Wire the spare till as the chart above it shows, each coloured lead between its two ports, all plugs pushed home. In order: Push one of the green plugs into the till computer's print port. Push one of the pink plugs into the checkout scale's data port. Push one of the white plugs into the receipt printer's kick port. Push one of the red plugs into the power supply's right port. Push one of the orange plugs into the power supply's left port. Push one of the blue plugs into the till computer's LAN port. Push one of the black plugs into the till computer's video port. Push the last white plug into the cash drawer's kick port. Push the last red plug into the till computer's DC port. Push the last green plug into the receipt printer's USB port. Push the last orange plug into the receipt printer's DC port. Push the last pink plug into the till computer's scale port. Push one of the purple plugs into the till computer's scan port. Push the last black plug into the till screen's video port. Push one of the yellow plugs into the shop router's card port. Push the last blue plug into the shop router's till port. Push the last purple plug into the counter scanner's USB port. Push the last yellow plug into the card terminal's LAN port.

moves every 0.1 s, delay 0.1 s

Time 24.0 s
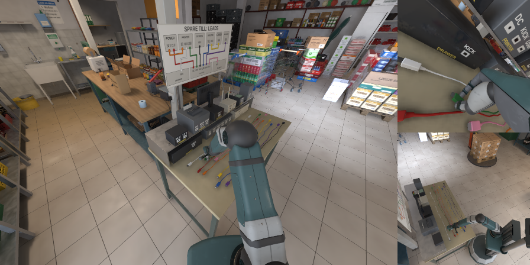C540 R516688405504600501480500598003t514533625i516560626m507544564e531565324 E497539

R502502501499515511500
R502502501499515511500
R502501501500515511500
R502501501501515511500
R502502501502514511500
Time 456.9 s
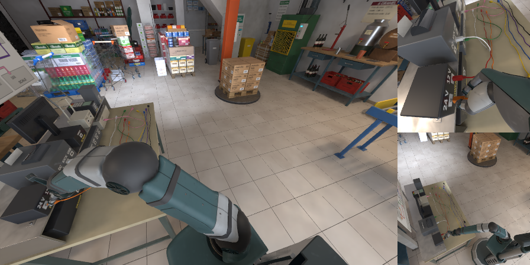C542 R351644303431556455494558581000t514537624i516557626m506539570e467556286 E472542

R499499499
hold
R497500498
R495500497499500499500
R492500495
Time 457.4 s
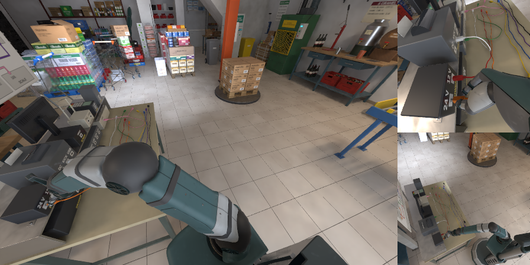C542 R351644303431556454494558581000t514537624i516557626m506539570e467556286 E472542

R491500495
R491501494
R491501494
R491500495
R491500496500499500500
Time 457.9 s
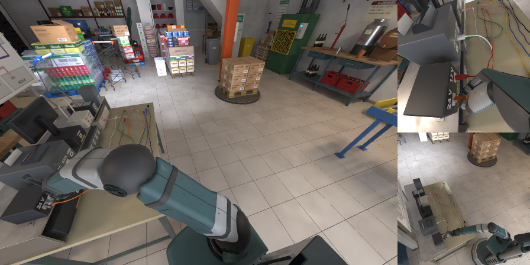C542 R349644302431556454494559580000t512539623i516558626m506539571e465558286 E472542

R493499497
R493501496
hold
hold
hold
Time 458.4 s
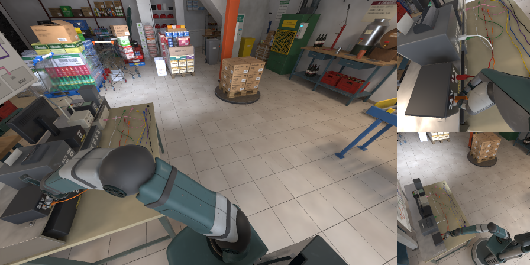C542 R348644302432556454494559580000t511539623i516558626m506539571e465558286 E472542

R496501498500500501500
R498501500500501501500
R500500500
R501500500
R501500500500500500500
hold
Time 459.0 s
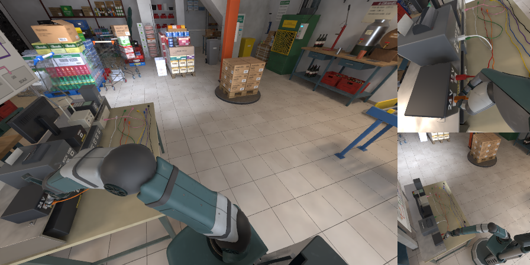C542 R349644302431556454495559580000t512538623i516558626m506539571e466557286 E472542

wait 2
Rt504516494i503480492m500499501
Rt502506498i501493498
Rt500499500i499501500m500500499
Rt500497500i499503500m500501499
Rt500495500i499505500
Rt502489500i499510498m500502501
Rt502490501i498508499
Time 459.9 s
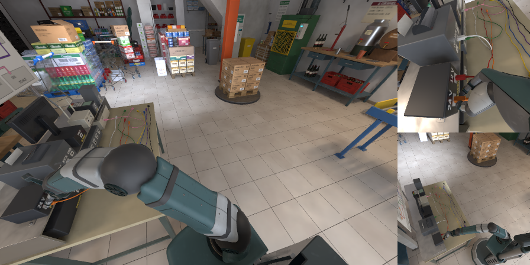C542 R349644302431556454495559580002t512534623i517562627m506539570e466557286 E472542

Rt502494501i499504499m501502501
R501500500
R504498502m500501501
R507496503m500501501
R510494504
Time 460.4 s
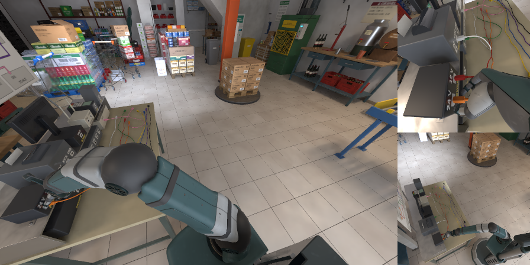C542 R351643303431556455495559581014t514526624i515568625m506541572e467557286 E472542

R512493505501500500500m500501501
R514491507501501500500m500501501
R516491508m500501501
R516491507m500501501
R513492506501500499500m500501501
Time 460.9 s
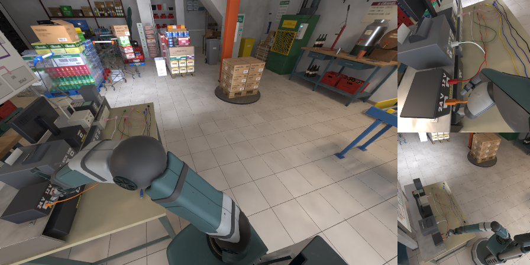C542 R358639306430556456496558581014t515526624i515568625m506542573e472552286 E472542

R508496504
hold
hold
hold
hold
R513498504500502500500t501499500i500501500
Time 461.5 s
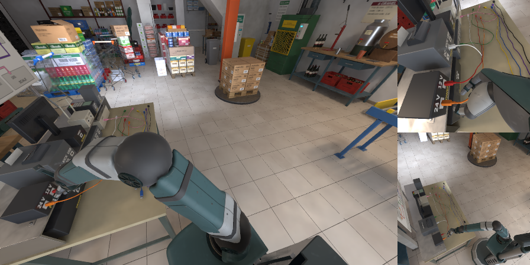C542 R360637307431557456496557582014t515526624i515568625m506543574e475550287 E472542

R527496508500503500500
R540495513501503500500
R546497517503502500500
R548501521506499498500
R547504524509496497500
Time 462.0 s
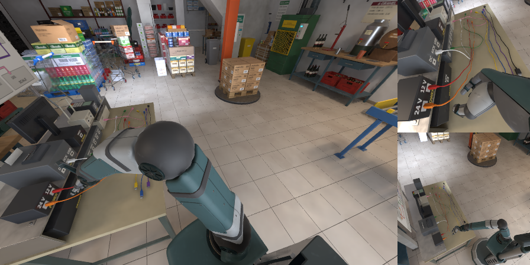C542 R378636314429558460499555583016t515525624i516569625m506543574e486543286 E472542

R546507527511493495500
R544509529513491494500
R542510530514490494500
R542511530514489493500
R542512531514489492500
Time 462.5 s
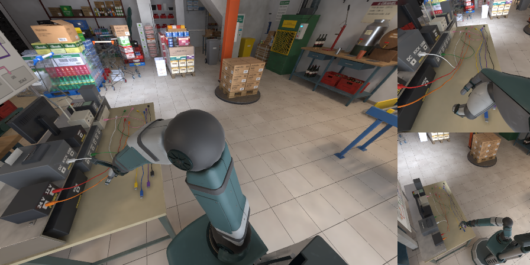C542 R402641328440572465490536593016t515525624i516569625m506543574e499538287 E472542

R541511531514490492500
R540511530514490492500
R541511530513490491500
R541512530513490490500
R541512529513490489500
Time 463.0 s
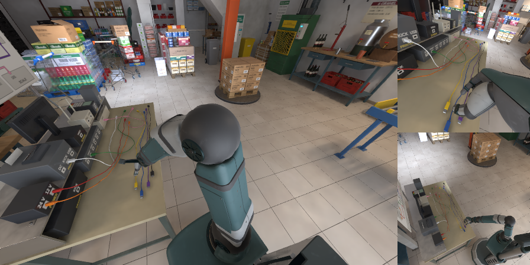C542 R424648343459588476475515596016t515525624i516569625m506543574e505537289 E472542

R541511529512490489500
R541511529512490489500
R541512529512490488500
R541512529511490488500
R541512529511490487500
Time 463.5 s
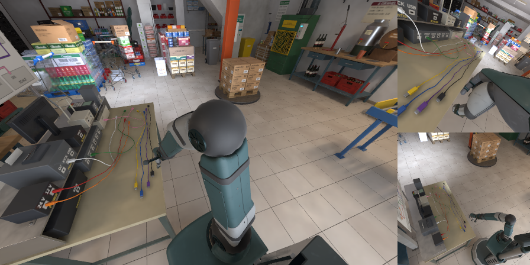C542 R446654358481598490459501591016t515525624i516569625m506543574e508537293 E472542

R541512530510490487500
R541512529509490486500
R541512529509490486500
R538511526508491487500
R534510523507492489500
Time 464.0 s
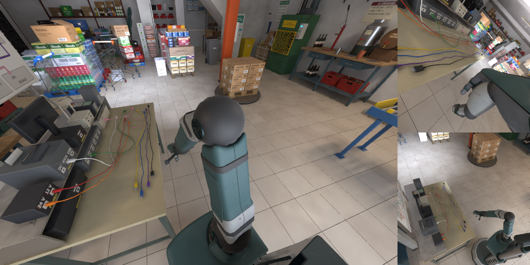C542 R467661373506600506443498582016t515525624i516569625m506543574e510539300 E472542

R528508520506494491500
R522506515504496493500
R513503508502497496500
R506501503501499498500
hold
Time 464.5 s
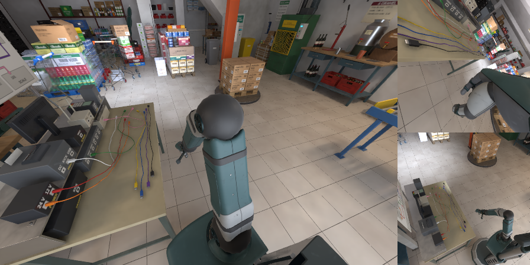C542 R478664380517597515436500576016t515525624i516569625m506543574e511540305 E472542

hold
hold
B500500495
B500500485
B501500473
B502500462
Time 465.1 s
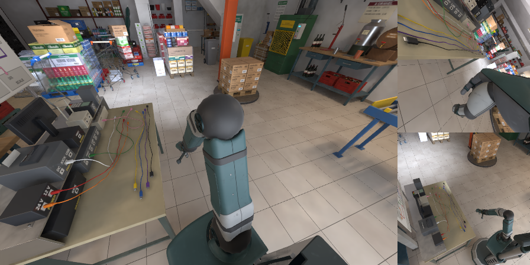C542 R478664381518597515436500577016t515525624i516569625m506543574e511540306 E472542

B502500453
R501500500 B502500444
B502500437
B502500430
R500500501 B503500425
